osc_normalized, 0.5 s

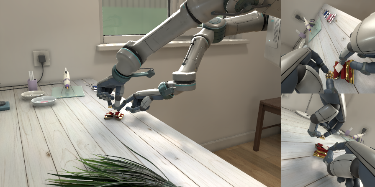R 602 193 752, 37 16 -92, 92 -23 33, 0, tips 33 78 95, 29 112 115, 5 29 74, -8 26 68, -19 28 65. L 677 235 795, 16 12 -98, -71 71 -3, 2, tips 18 -31 104, 18 -63 105, 7 -33 75, -8 -29 69, -17 -31 62. Camera 379 1056 1080, 22 -94 -26, -97 -23 0

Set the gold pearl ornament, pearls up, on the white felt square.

[0.000, 0.000, 0.000, 0.000, 0.000, 0.000, 1.00, 0.000, 0.000, 0.000, -0.004, -0.023, 0.001, 0.000, 0.000, 0.000, 0.000, 0.000, 0.000, 0.000, 0.000, 0.000, 0.019, -0.102, -0.025, -0.007, 0.002, -0.068, 0.99, 0.000, 0.000, 0.000, 0.000, 0.000, 0.000, 0.000, 0.000, 0.000, 0.000, 0.000, 0.000, 0.000, 0.000, 0.000]
